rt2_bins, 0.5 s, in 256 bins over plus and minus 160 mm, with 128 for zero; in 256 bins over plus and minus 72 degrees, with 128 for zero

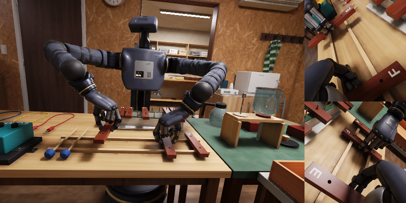R 575 -157 75, 0 0 -100, 7 100 0, 26, tips 15 27 124, 24 68 125, 6 68 126, -10 40 62, -21 40 56. L 588 70 30, 0 0 -100, 4 100 0, 36, tips 14 -22 124, 24 -72 125, 6 -73 126, -10 -40 66, -22 -39 60. Camera 1097 -71 287, -97 14 -21, 13 99 7

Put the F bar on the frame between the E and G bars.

0 77 185 170 128 128 130 224 128 128 128 128 128 128 128 128 128 128 128 126 127 128 126 128 128 128 128 128 128 159 128 128 128 128 128 128 128 128 128 128 128 128 128 128 128
